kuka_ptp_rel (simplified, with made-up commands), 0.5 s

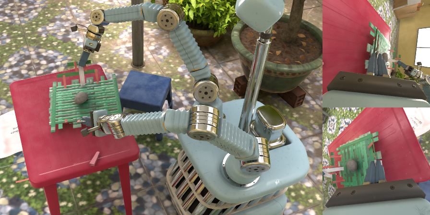R joints 26 15 -15 81 23 58 145, 530 -517 636, 52 22 -83, -19 -91 -36, 5. L joints -20 41 10 90 50 19 161, 603 -171 626, 36 -78 -50, -12 -58 81, 5. Torso joints 166. Camera 800 1007 1832, -29 -66 -69, -93 38 3

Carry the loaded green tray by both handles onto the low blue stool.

R: PTP_REL {A1 1.64, A2 -1.09, A3 -0.44, A4 0.79, A5 0.78, A6 0.72, A7 -2.11}
R: GRIP(1.2)
L: PTP_REL {A1 -3.26, A2 -0.58, A3 -2.38, A4 1.39, A5 4.63, A6 -0.53, A7 -2.68}
L: GRIP(0.1)
